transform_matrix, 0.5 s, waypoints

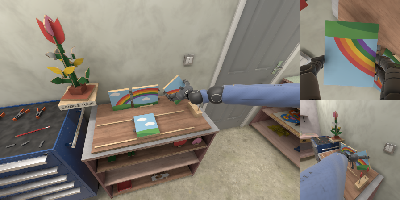R 855 -322 177, 91 7 -40, -30 78 -54, 136, tips 0 -80 178, 15 79 179, -15 79 179. Base. Head -9 39. Camera 140 -21 687, 77 -11 -63, -15 -99 0
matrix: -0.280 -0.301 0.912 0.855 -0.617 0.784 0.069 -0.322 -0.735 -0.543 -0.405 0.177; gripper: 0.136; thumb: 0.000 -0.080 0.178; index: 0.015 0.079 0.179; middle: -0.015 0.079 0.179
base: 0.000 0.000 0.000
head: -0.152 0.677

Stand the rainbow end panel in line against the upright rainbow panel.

matrix: -0.243 -0.156 0.958 0.879 -0.295 0.952 0.080 -0.323 -0.924 -0.263 -0.277 0.163; gripper: 0.121; thumb: 0.000 -0.047 0.181; index: 0.015 0.051 0.182; middle: -0.015 0.052 0.182
